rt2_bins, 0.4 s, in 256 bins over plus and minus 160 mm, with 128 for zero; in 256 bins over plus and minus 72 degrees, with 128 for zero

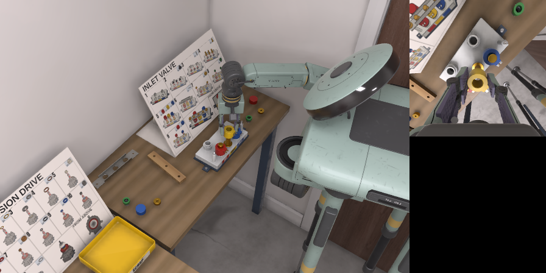R 496 -193 880, 0 0 -100, -91 -41 0, 36. Base. Camera 175 967 2178, 22 -63 -75, -94 -35 2

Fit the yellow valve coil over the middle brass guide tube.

0 128 128 126 128 128 129 203 128 128 128
